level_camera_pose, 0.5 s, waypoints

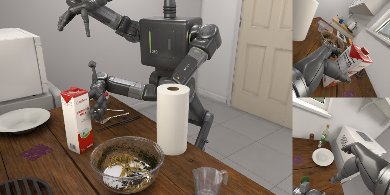R -300 127 1090, -22 95 -22, -97 -23 -1, 96, tips 15 -12 123, 21 106 124, 4 106 125, -13 107 122, -28 104 102. L -235 377 855, -56 26 -79, -81 0 58, 90, tips 15 5 125, 21 -99 126, 4 -101 125, -12 -99 122, -28 -99 105. Camera 527, 0 36 93, 100 1 0
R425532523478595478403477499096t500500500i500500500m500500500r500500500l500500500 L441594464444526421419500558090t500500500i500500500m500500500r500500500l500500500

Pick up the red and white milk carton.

L437598458444526422419500558087t500499499i500501499m500503500r500501500l501500500
